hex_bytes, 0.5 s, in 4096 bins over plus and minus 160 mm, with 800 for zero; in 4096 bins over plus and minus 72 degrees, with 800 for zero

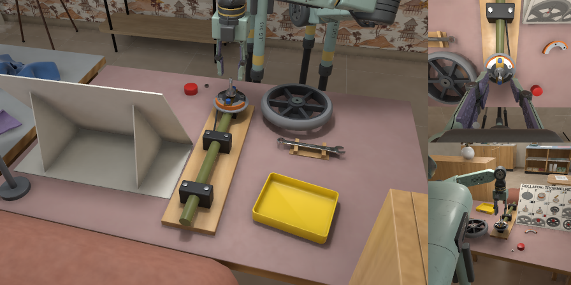R 31 494 848, 0 100 0, -97 0 26, 43. Base. Camera 1459, -2 66 75, 100 3 0

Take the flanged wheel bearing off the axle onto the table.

800804A43800800800AF3800800800
